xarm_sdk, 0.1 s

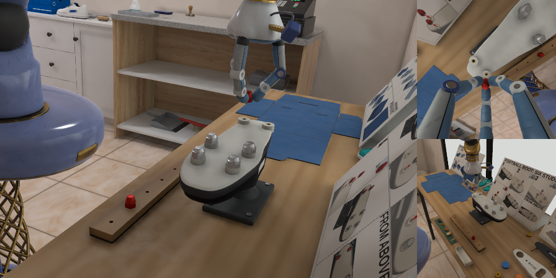R 525 96 184, -1 0 -100, -94 -33 1, 12, tips 0 -16 146, 11 6 146, -13 6 146. Base. Camera 703 -518 356, -34 86 -38, 91 40 8
arm.set_servo_cartesian([524.5, 95.6, 184.3, 179.6, 0.0, -70.5])
arm.set_gripper_position(73)
arm.move_thumb(0.0, -15.7, 145.7)
arm.move_index(11.5, 5.5, 146.3)
arm.move_middle(-12.6, 6.2, 145.9)
base.move(0.0, 0.0, 0.0)

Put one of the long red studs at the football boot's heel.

arm.set_servo_cartesian([524.3, 94.8, 172.6, 179.6, 0.0, -70.5])
arm.set_gripper_position(0)
arm.move_thumb(0.0, -12.4, 143.7)
arm.move_index(4.2, 2.2, 142.5)
arm.move_middle(-5.6, 3.2, 142.5)
base.move(0.2, -0.2, 0.0)
